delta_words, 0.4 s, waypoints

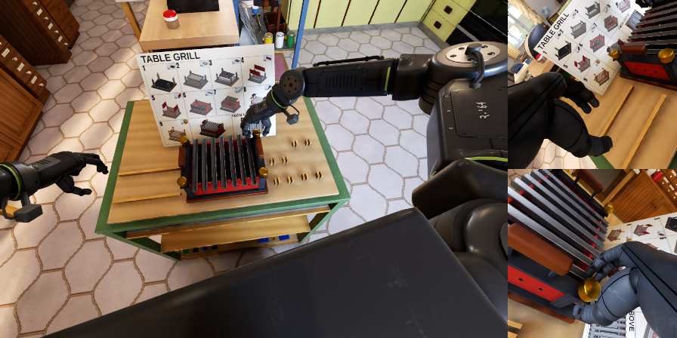R 9 500 426, 1 100 0, -100 1 3, 36, tips 12 15 104, 20 64 105, 5 64 105, -8 34 54, -18 33 48. L -362 414 215, 3 99 10, -30 10 -95, 40, tips 13 -13 104, 20 -66 105, 5 -66 105, -9 -34 55, -18 -32 50. Base. Head -18 59. Camera 628, 0 86 51, 100 0 0

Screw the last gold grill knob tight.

R left 1 up 1 near 1 ccw 29 tipleft 1 open 1t500499500i500501500m499500500r500500500l500500501 L away 1 open 1t500500500i500500500m500499500l500500500 B500500500
